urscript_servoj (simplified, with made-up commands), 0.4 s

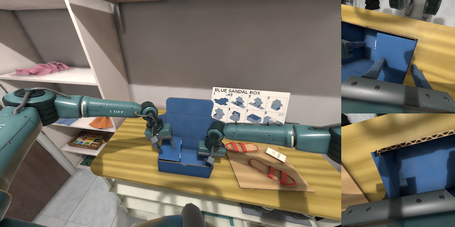R joints 86 28 -111 93 85 -67 66, 465 -115 22, 1 0 -100, -1 100 0, 9. L joints 94 37 -108 100 -81 59 -120, 460 90 99, 0 -29 -96, -1 96 -29, 72. Torso joints 395. Base. Head 9 35. Camera 116 14 540, 81 12 -58, 15 -99 0
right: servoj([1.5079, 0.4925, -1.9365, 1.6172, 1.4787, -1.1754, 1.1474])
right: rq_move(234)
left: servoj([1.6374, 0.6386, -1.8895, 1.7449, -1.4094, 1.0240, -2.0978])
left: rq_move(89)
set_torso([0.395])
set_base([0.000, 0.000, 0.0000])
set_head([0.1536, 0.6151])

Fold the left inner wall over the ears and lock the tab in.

right: servoj([1.5105, 0.4925, -1.9350, 1.6185, 1.4815, -1.1783, 1.1486])
right: rq_move(255)
left: servoj([1.6854, 0.4754, -1.9960, 1.6857, -1.4823, 1.1233, -1.9647])
left: rq_move(115)
set_torso([0.394])
set_base([0.000, 0.000, -0.0003])
